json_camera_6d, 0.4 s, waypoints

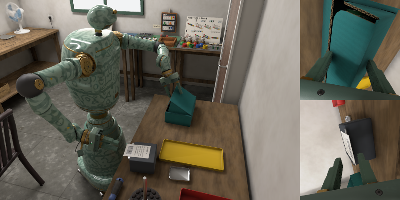R -158 210 984, 96 29 1, -25 80 55, 30. L 154 -38 1315, 37 91 18, 85 -25 -47, 67. Base. Camera 794, 0 -85 -53
{"right": {"position": [-0.158, 0.210, 0.984], "rotation": [-0.151, 0.527, -0.836, -0.245, 0.799, 0.548], "gripper": 0.030}, "left": {"position": [0.154, -0.038, 1.315], "rotation": [0.382, -0.324, 0.865, 0.848, -0.250, -0.468], "gripper": 0.067}, "base": [0.000, 0.000, 0.000]}

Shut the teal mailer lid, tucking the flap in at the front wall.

{"right": {"position": [-0.158, 0.210, 0.984], "rotation": [-0.152, 0.527, -0.836, -0.244, 0.800, 0.549], "gripper": 0.030}, "left": {"position": [0.154, -0.035, 1.316], "rotation": [0.388, -0.328, 0.862, 0.830, -0.282, -0.481], "gripper": 0.048}, "base": [0.000, 0.000, 0.000]}
